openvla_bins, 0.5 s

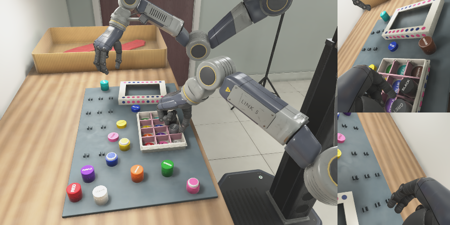R -205 -160 920, -3 82 57, -65 42 -63, 40, tips 15 19 124, 24 74 125, 6 74 125, -9 40 66, -21 39 59. L 17 35 753, -2 82 57, 82 35 -46, 24, tips 15 -20 124, 15 -74 125, 7 -45 70, -10 -41 62, -21 -40 56. Base. Camera 513, 3 -82 -57

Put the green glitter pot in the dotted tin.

128 128 128 128 128 128 105 128 128 128 128 128 128 128 128 128 128 128 128 128 128 128 120 150 68 128 128 128 64 128 128 128 128 128 128 128 129 129 128 128 129 128 128 129 128 128 128
